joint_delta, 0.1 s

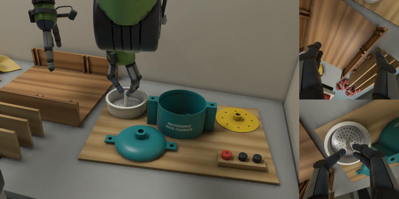R joints 5 15 65 31 -69 107, 566 -225 880, -7 -12 -99, -50 -86 14, 16, tips 0 -17 146, 12 16 147, -12 16 147. L joints -21 42 40 18 -112 29, 601 -12 986, 8 -2 -100, -99 -11 -7, 126, tips 0 75 145, 12 -74 147, -12 -74 147. Torso joints 816. Base. Camera -244 -228 1340, 85 -8 -52, -7 -100 3

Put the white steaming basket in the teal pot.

R500504476504518488491t500505500i500495500m500495500 L500499502500499500500 B500500500
